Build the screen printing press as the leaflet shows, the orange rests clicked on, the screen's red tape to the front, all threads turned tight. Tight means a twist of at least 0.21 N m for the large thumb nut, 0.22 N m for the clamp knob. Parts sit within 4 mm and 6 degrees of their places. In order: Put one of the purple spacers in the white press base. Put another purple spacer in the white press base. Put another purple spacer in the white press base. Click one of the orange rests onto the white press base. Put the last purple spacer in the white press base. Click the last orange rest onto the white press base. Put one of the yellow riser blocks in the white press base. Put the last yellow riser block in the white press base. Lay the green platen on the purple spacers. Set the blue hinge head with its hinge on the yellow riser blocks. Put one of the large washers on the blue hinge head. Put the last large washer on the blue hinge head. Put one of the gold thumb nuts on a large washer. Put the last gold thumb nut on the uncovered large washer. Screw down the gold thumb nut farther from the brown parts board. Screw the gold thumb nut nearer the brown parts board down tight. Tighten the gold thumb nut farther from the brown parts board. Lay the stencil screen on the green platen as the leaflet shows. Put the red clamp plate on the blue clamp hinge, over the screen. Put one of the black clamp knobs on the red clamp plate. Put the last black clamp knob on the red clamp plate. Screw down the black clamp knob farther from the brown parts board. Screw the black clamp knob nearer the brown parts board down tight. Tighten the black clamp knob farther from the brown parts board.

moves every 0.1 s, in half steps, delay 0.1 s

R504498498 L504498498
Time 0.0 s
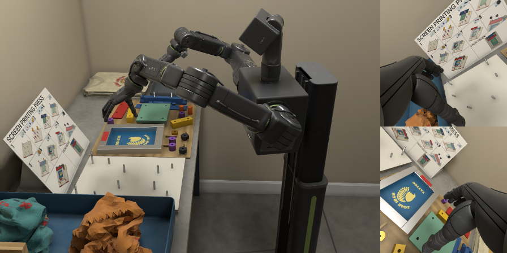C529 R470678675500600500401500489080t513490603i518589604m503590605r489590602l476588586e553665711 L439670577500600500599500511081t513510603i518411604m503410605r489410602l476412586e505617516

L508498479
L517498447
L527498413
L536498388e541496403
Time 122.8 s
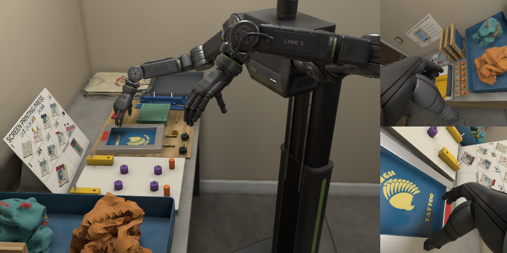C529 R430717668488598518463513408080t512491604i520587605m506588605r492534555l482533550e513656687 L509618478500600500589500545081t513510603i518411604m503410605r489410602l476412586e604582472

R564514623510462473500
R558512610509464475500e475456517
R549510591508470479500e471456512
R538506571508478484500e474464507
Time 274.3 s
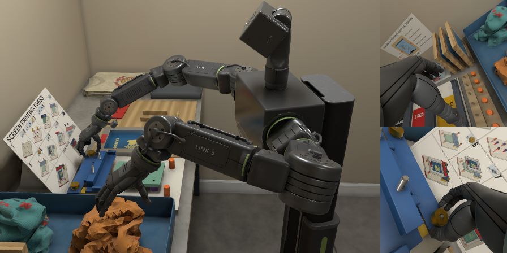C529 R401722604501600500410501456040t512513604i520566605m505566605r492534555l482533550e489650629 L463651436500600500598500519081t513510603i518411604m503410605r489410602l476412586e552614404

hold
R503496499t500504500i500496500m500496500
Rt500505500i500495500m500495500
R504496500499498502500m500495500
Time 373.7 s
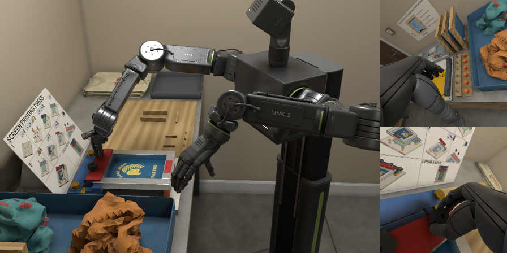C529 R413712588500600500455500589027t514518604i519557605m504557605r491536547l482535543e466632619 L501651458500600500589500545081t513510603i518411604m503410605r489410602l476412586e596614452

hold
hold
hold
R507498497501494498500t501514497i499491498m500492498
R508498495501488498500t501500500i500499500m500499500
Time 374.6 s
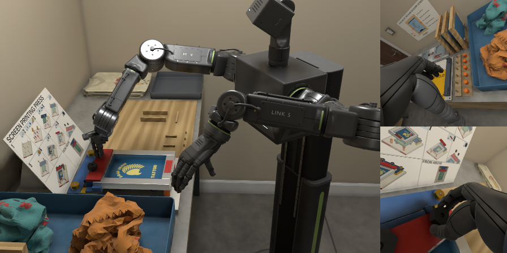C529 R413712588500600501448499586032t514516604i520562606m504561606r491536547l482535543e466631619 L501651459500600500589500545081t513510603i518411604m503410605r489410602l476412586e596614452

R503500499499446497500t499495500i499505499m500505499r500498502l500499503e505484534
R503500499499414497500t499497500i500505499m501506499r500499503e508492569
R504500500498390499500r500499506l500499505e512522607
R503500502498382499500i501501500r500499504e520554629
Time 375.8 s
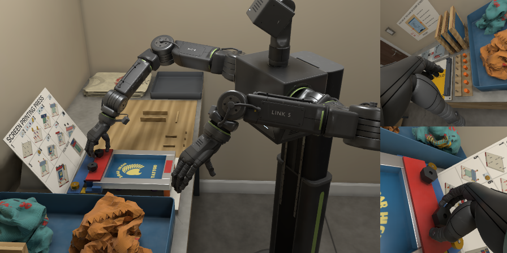C529 R414712587502600502430503429041t513512604i520566605m505566605r491534555l482533550e475639655 L501651458500600500589500545081t513510603i518411604m503410605r489410602l476412586e596614452

R497496501494408501500
R501494498494436501500
hold
hold
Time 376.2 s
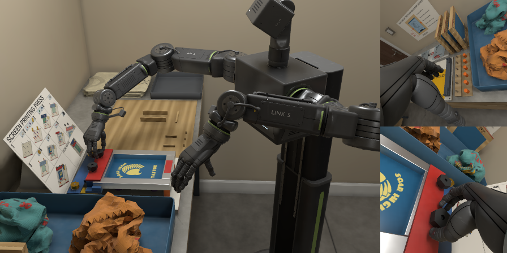C529 R414712587501600500464501407041t513512604i520566605m505566605r491534555l482533550e475645654 L501651459500600500589500545081t513510603i518411604m503410605r489410602l476412586e596615452

hold
hold
R500500504502522501500t500501500i500499500m500499500
R497502505502542501500t500505500i500495500m500495500
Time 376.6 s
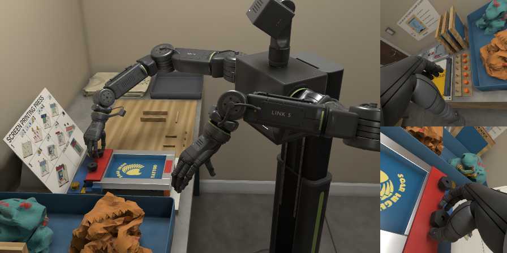C529 R414712587501600500463501407041t513512604i520566605m505566605r491534555l482533550e475646654 L501651458500600500589500545081t513510603i518411604m503410605r489410602l476412586e596615452

R500500504501538503500
R502498501499522502500t500505500i500496500m500496500
Rt500504500i500496500m500496500
Ri500496500m500496500
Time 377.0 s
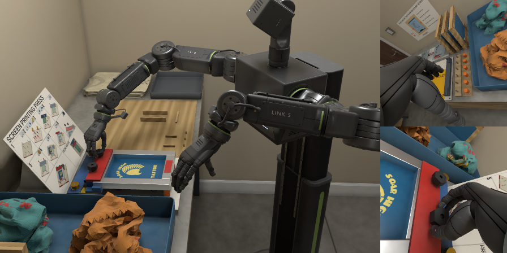C529 R413712588500600500448500415032t513517604i520561605m505561605r491534555l482533550e476644656 L501651459500600500589500545081t513510603i518411604m503410605r489410602l476412586e596615452

Rt500499500i500501500m500496500
Rt501511498i499496499m500496499r500500499l500500499
Rt502523494i498490498m500492497r500500497l501500498
Rt502524493m500491496
R502498501499510502500t502521494i499491498l501501498
R502498501499526502500t502522493i499489497m500489496r500500498l501500498
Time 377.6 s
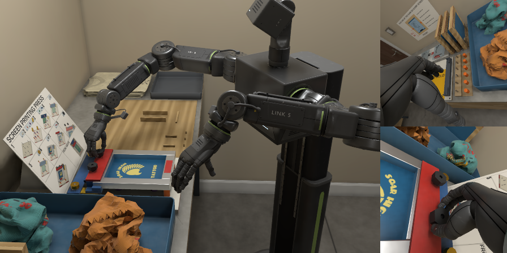C529 R413712588500600500447500415027t513519604i520559605m505559605r491534553l482533548e476644656 L501651459500600500589500545081t513510603i518411604m503410605r489410602l476412586e596615452

R502496501500540500500r500500498e499474497
R502496501500548500500t502523493i499488497r500500498l500500498
R502496501500552500500m499488496r500500498l500500498
R502496501499554502500t503524492i498488497r500500498
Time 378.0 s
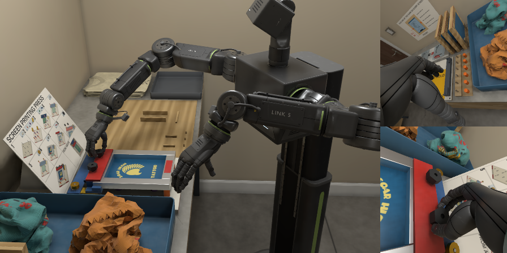C529 R413712588500600501432500427027t512519604i521559605m505559605r492534551l483533546e476640656 L501651458500600500589500545081t513510603i518411604m503410605r489410602l476412586e596614452

R502496501499554502500t504525492m499487495r500501498l500501498
R502498501499554502500t505525492r500501498
R502498501500552500500t506528490i497487496m500485494
R502498501500552500500t506530489i497486496m500484494r500501499l500501499
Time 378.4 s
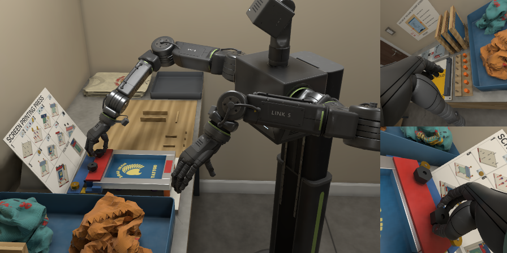C529 R413712588500600500413500451027t511519604i521558605m505560605r492534549l482534544e475639655 L501651458500600500589500545081t513510603i518411604m503410605r489410602l476412586e596614452

R501498503500554500500t507530489
R501498503500554500500r500501499
R502498504500548500500t509530489
R502498504500536500500e491494480
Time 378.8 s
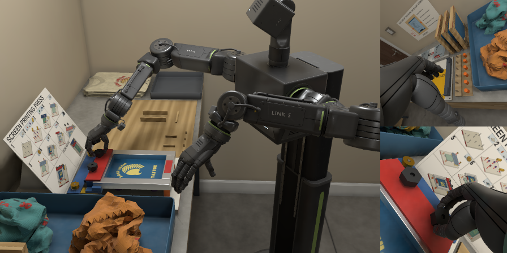C529 R413712587500600500402500481027t509520604i520558605m506560605r492535548l482535543e474640652 L501651458500600500589500545081t513510603i518411604m503410605r489410602l476412586e596614452

R502498504500526500500
R502498504500520500500t512530488m498483493
R503498502500496500500
hold
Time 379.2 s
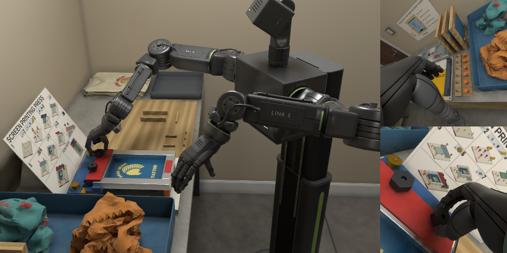C529 R413712587499600500400499499027t508520604i520558605m507560605r492536547l482535543e473640650 L501651458500600500589500545081t513510603i518411604m503410605r489410602l476412586e596614452

Rt514530488
hold
hold
Rt510522493i498489497m499488495
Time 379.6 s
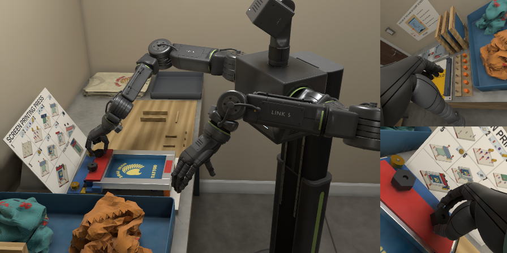C529 R413712587499600500400499493027t509520604i521558605m506560605r492536547l482535543e473640650 L501651458500600500589500545081t513510603i518411604m503410605r489410602l476412586e596614452

R502496504t503507499i499497499m500496499
Rt500499500i500501500m500501500
R502494501t500499500i500501500m500501500
R502494501t500498500i500501500m500501500
R503490499500500500500t500498500i500502500m500502500
R501470491500490500500t501493500i499506500m500506500r500500501l500500501
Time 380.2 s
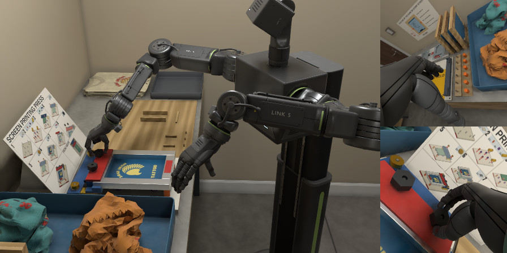C529 R413712588500600500400500494032t509517604i521561605m506563606r492536547l482535543e473640651 L501651458500600500589500545081t513510603i518411604m503410605r489410602l476412586e596614452

R500452478500476500500t503493500i499507500m499507500r500500503l500499503
R498456454500448500500t503496500i499504500m499503500r500499503
R496474431500422500500r500499505l500499504
R495490419498408499500t501500500
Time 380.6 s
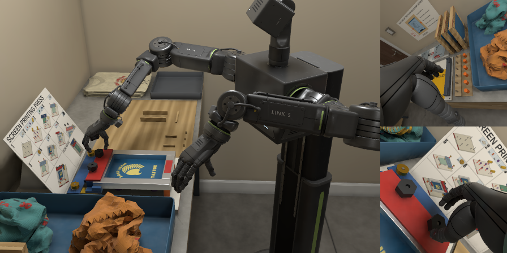C529 R413705582500600501403500474044t511511604i520567605m505569606r492535550l482534546e473638650 L501651459500600500589500545081t513510603i518411604m503410605r489410602l476412586e596614452

R494498416497408501500t501500500m500499500l500500502
R495500426497418501500r500500502l500500501e482504450
R495504440497434501500l500500501
R499514464497458501500r500499502l501499502
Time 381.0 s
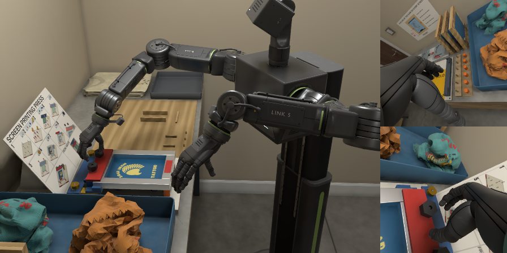C529 R412705569501600501429501429044t512511604i520567605m505568606r492534554l481533548e470639642 L501651458500600500589500545081t513510603i518411604m503410605r489410602l476412586e596614452

R502526482
R502532497
R503528499
R503520502
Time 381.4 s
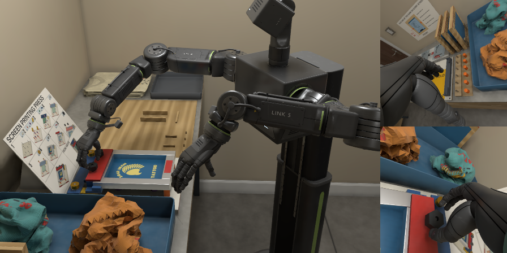C529 R411710565501600500439500421044t512511604i520567605m505567606r492533556l482532550e469642639 L501651458500600500589500545081t513510603i518411604m503410605r489410602l476412586e596614452

R502512501
R502506501
hold
hold
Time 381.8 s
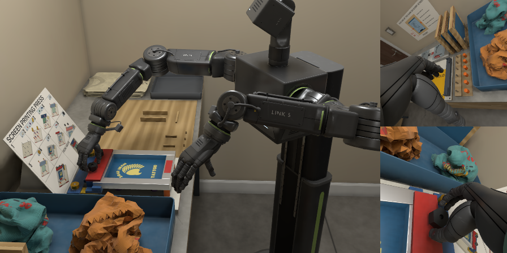C529 R411712565501600500439500421044t512511604i520567605m505567606r492533556l482532550e469643639 L501651458500600500589500545081t513510603i518411604m503410605r489410602l476412586e596614452

hold
R503498502501498503500t500505500i500495500m500494499
R504500500
Rt500505500i500495500m500495500
Rt500504500i500495500m500496500
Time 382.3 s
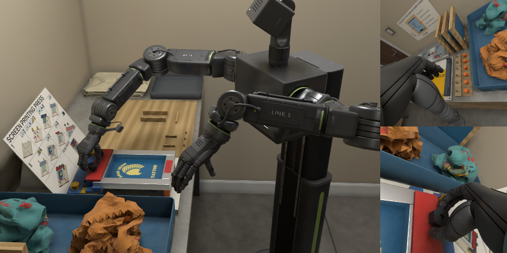C529 R411712565500600500440500420035t512515604i520563605m505562605r492533556l482532550e469643639 L501651458500600500589500545081t513510603i518411604m503410605r489410602l476412586e596614452

Rt500499500i500495500m500496500
Ri500495500m500495500
Rm500501500
Rt501512498i499495498m500496498r500501499l500500499
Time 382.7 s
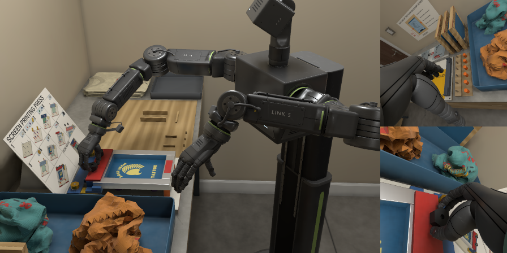C529 R412712565500600500440500420032t512514604i520559606m505559605r492533556l482532550e469643639 L501651458500600500589500545081t513510603i518411604m503410605r489410602l476412586e596614452

R503498502500518500500t502523495i499490497m500491496r500500498l500500498
R505498503501550498500t502523495m500490497r500500497l501500498e499500497 Le497500501
R504498500501576498500t502520495l501500498
R502496501499584502500t503521494i498488496m499488496r500500498l501500498
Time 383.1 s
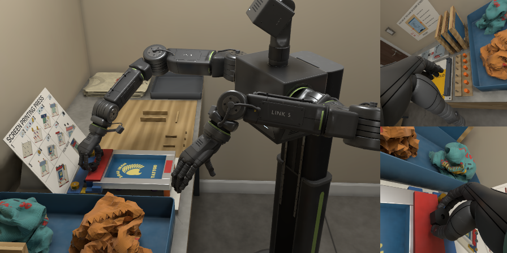C529 R412712565501600501428501431027t511518604i521558605m506559605r492534553l483532548e468642639 L501651458500600500589500545081t513510603i518411604m503410605r489410602l476412586e596614452

R502496501498578503500t504523493i498486496m499486495r500500498l500500498
R502496501499570502500t505526492i498485496m499485495r500500498l500500498
R502498501499566502500t505527491i497485495m499484494r500500498l500500498
R503498502500564500500t505525492i497486496m499486495r500500498
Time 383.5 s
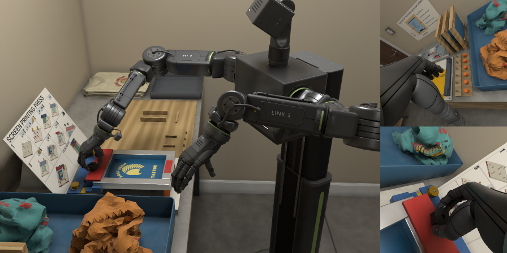C529 R412712565500600500406500466027t511518604i521557605m505559605r492533551l483533546e468643637 L501651458500600500589500545081t513510603i518411604m503410605r489410602l476412586e596614452

R503498502502564501500t505528490i497485495m499485494r500500498l500501498
R503498502502564501500
R504498500500564500500r499501499e493502448
R504498500500564500500t504527491l500501499e492490438
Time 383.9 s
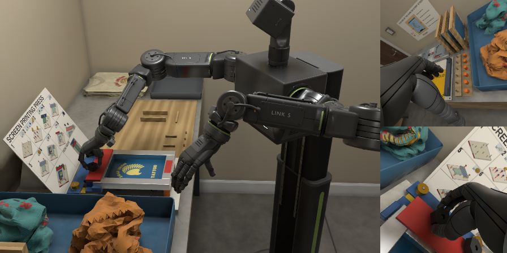C529 R411712565500600500400500508026t512519604i520557605m504558605r492533549l482533544e466644628 L501651458500600500589500545081t513510603i518411604m503410605r489410602l476412586e596614452

R504498500500564500500e494478432
R506498502501564498500t503527491r500501499e497474427 Le497498501
R506498502501564498500e500472422
R506498502501564498500e503480421
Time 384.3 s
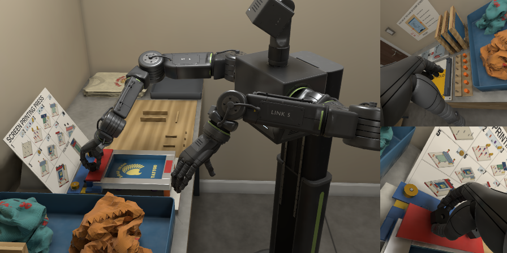C529 R411712565500600500411500545027t513519604i520558605m504559605r492535548l482534543e465640617 L501651458500600500589500545081t513510603i518411604m503410605r489410602l476412586e596614452

R504498500500564500500e508484424
R504498500500562500500e509488418
R504498500500556500500e514484419
R504496500500540500500
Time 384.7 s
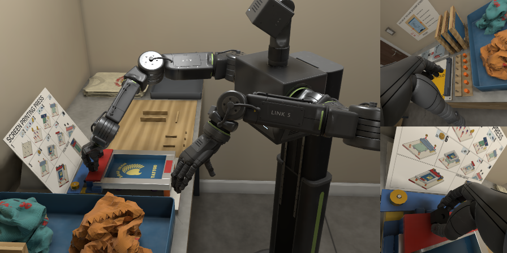C529 R411712565500600500434500575027t513519604i520558605m504559605r492535548l482534543e467637604 L501651458500600500589500545081t513510603i518411604m503410605r489410602l476412586e596614452

hold
hold
hold
hold
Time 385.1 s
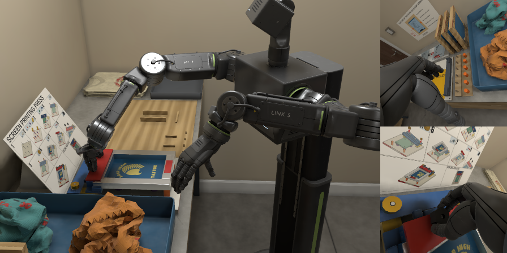C529 R411712565499600500444500583027t513519604i520558605m504559605r492535548l482534543e467636601 L501651458500600500589500545081t513510603i518411604m503410605r489410602l476412586e596614452

R507496500501494498500t501514497i499492498m500492498
R508496498499488497500t499500500i500499500m500499500
R508496498499484497500t500499500i500501500m500501500
R508496498498482499500t500498500i500501500m500501500
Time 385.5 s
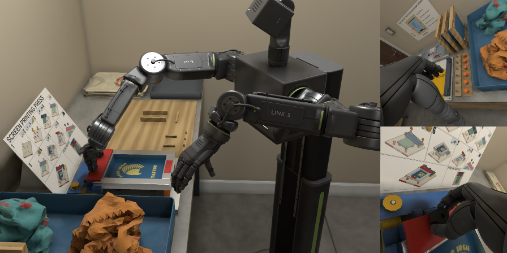C529 R412712565500600500440500580030t513518604i520561606m504561606r492535548l482534543e467635602 L501651458500600500589500545081t513510603i518411604m503410605r489410602l476412586e596614452

R507498500498480499500i499500499m500501499
R504498500498472499500t500497499i499500499m500501499e499484513
R502498501500448500500t500494500i499504499m500506499r500500502l500499503
R502498501500424500500t500495500i500504500r500499503e495482561
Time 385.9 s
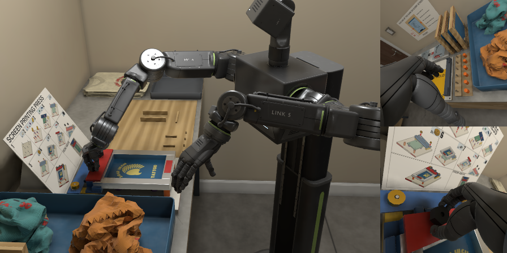C529 R412712565500600500427500568037t513514604i520564605m504564605r492535548l482534543e467633605 L501651458500600500589500545081t513510603i518411604m503410605r489410602l476412586e596614452

R503500502500406500500t500498501i500504500m501505500l500499505e491504592
R502500504498398499500i500501500m501500500r500499505e494522610
R502498504498396499500i500499500m501498500l500500503e498534610
R500496504497400501500
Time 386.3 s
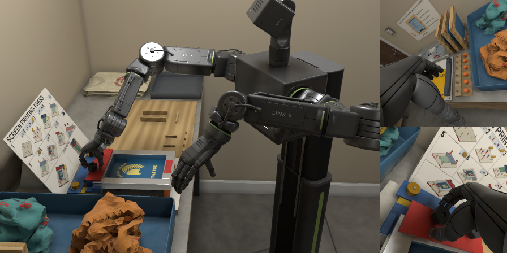C529 R412712565501600501401501517042t513512605i520567605m505568605r492533553l482533548e466634622 L501651458500600500589500545081t513510603i518411604m503410605r489410602l476412586e596614452

R501496503499430502500r500500502l500500501
R501498503499464502500
Rl501500501
hold
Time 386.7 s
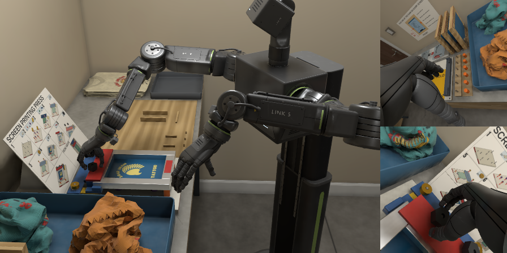C529 R412712565500600501401500487041t513512605i520566605m506566605r492533555l482533549e467636630 L501651459500600500589500545081t513510603i518411604m503410605r489410602l476412586e596614452

hold
hold
hold
R501500503t500503499i500497500m500498500
R498500503t500505499i500495500m500495500
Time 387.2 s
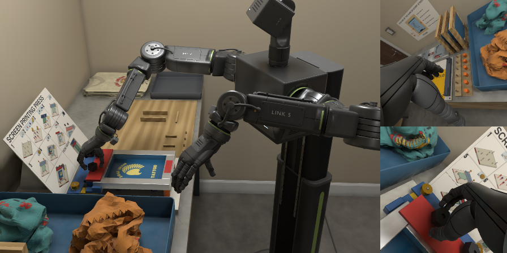C529 R412712565500600500401500486041t513512605i520566605m506566605r492533555l482533550e467636630 L501651458500600500589500545081t513510603i518411604m503410605r489410602l476412586e596614452

R498500503t500505500i500495500
Rt500504500i500495500m500495500
Rt500504500i500495500m500495500
Rt500499500i501500500m499500500
